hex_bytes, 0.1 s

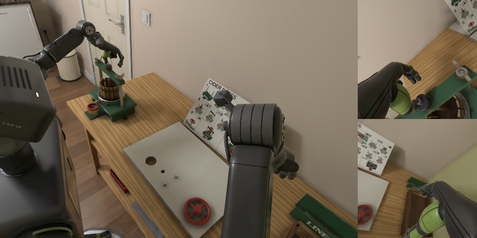R 221 392 273, 0 100 0, 90 0 43, 96, tips 15 -12 123, 21 106 124, 4 106 125, -13 107 122, -28 104 102. L -276 585 1019, 0 100 -1, -81 0 -59, 37, tips -7 -27 120, 24 -79 125, 7 -80 125, -10 -40 66, -21 -39 60. Base. Camera 856, 8 67 74, 99 -12 0

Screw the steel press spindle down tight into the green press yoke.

7EC7F57FF8008008000008008008008008008008008008008008008008008008007DC8597F18008008008AC82080F7FC800800800800800800800800800800800800800800800
